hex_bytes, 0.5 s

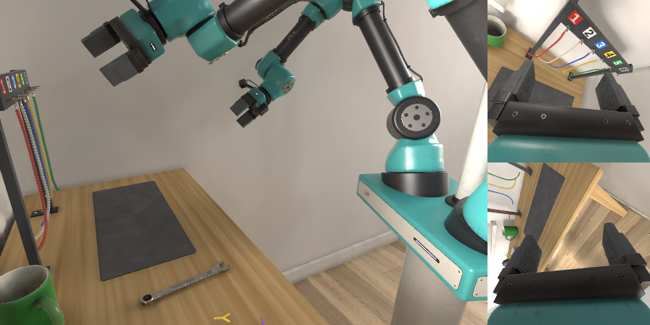R -16 194 1008, -76 60 -25, 18 56 81, 94. L -258 4 569, -80 51 -32, -57 -47 68, 94. Camera 397, 0 34 94, 100 1 0

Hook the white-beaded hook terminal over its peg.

done
